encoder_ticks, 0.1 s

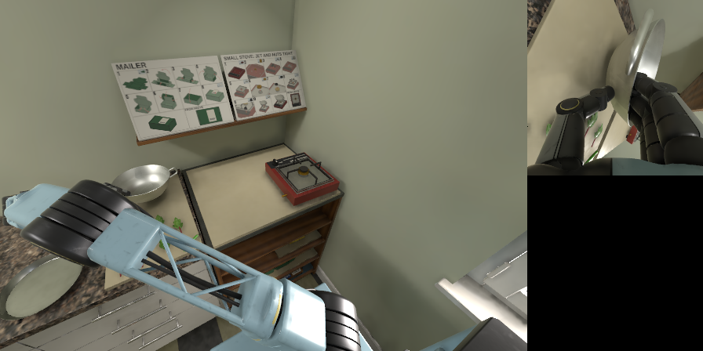R joints -52 56 -14 61 -44 75 111, 815 439 122, 51 -63 -59, 38 -46 81, 0, tips 0 -12 174, 30 13 179, 0 10 178, -30 15 179. Torso joints 471. Camera 18 167 724, 70 -35 -63, -45 -89 0
1462,2681,1894,2746,1543,2897,3307,0,0,-12,174,30,13,179,0,10,178,-30,15,179,471

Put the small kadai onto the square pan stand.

1450,2622,1870,2844,1521,2869,3333,0,0,7,165,30,-4,171,0,-2,172,-30,-3,171,471
